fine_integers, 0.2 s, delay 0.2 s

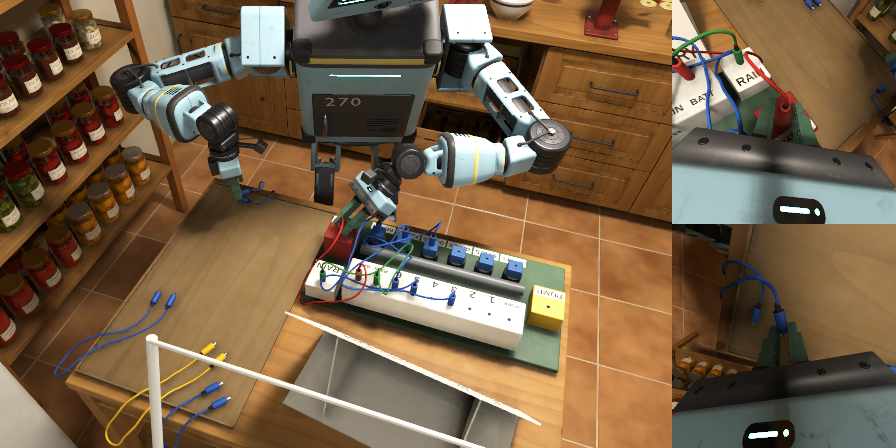R 336 -315 87, 2 8 -100, 96 27 5, 13. L 465 -54 108, 34 -69 -64, -89 -45 1, 24. Base. Camera 1310 -75 1023, -68 0 -73, 0 100 1
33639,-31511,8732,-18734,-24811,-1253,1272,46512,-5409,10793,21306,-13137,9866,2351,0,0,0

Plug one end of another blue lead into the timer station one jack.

38009,-28155,15923,-19925,-22112,-4518,0,45657,-3772,13455,21334,-13162,9839,2342,-6,2,-2
